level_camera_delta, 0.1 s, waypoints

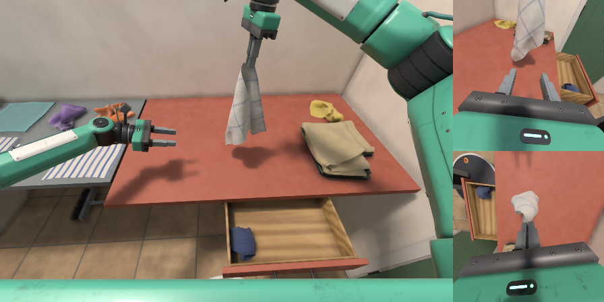R 70 219 538, -13 99 -4, -33 -1 94, 2. L -190 446 461, 94 29 17, 18 0 -98, 49. Base. Head 0 48. Camera 1444, 0 75 67, 100 0 0

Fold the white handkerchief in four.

R493487491499511502503 L503499504501499495500 B500500500 E496500
